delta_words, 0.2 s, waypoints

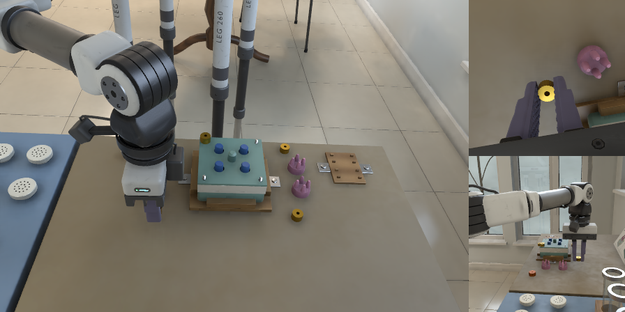R -83 448 345, 1 100 1, -4 0 100, 16. Base. Camera 489, 6 69 72, 100 -8 0

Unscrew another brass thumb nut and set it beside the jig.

R down 23 cw 17 close 5
